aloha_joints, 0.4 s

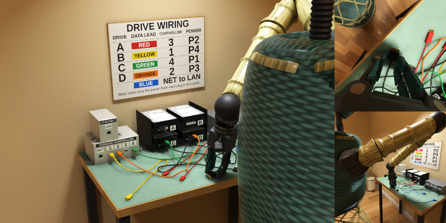R joints 121 27 43 142 -112 -52 1, 478 -72 24, 21 4 -98, 89 41 21, 31. Torso joints 596. Base. Camera -493 692 619, 82 -49 -30, -52 -85 -3
[2.115, 0.479, 0.744, 2.477, -1.959, -0.901, 0.013, 0.28, 0.596, 0.000, 0.000, 0.000]

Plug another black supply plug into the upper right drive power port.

[2.115, 0.480, 0.743, 2.477, -1.960, -0.901, 0.013, 0.20, 0.596, 0.000, 0.000, 0.000]
